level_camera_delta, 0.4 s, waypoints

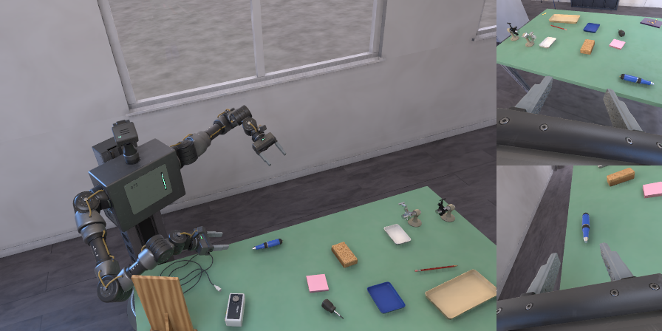R -216 1188 1156, 80 44 40, 40 10 -91, 63. L 39 1052 1539, 55 48 -68, -83 25 -50, 80. Base. Camera 1319, -5 57 82, 100 9 0

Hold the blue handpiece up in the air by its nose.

R593555537485512516486 L510540393505534525492 B500500500
